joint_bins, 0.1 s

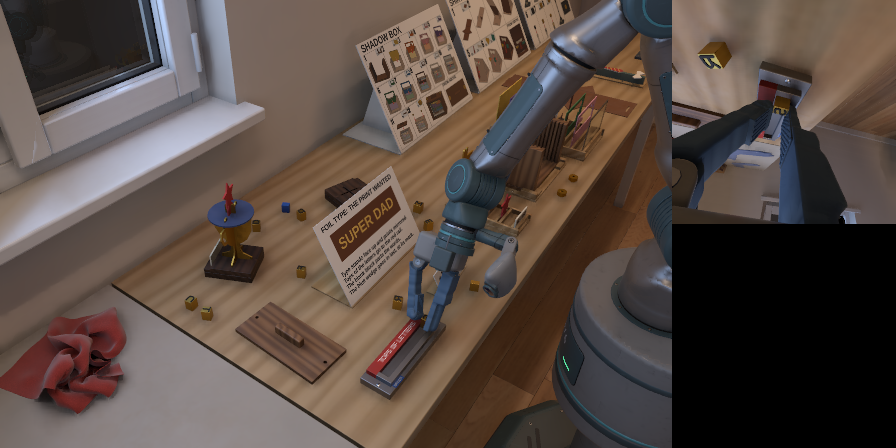R joints -1 18 136 73 31 -128, 447 133 42, 21 50 -84, -90 44 3, 15. Torso joints 34. Base. Camera 472 855 785, 15 -79 -60, -98 -18 -1

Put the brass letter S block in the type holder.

128 128 128 129 128 127 0 128 128 128 128
